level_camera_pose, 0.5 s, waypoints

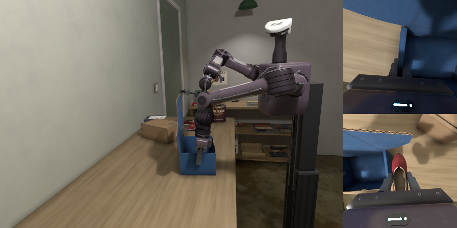R 134 335 1219, -20 98 2, 11 0 99, 41. L 98 450 934, -15 99 2, 11 0 99, 10. Base. Camera 519, -1 23 97, 100 5 0
R534584555480598502511500599041 L525612484485599502511500599010 B500500500

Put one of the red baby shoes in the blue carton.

R534584555480598502511500599036 L528612507485599502512500599007
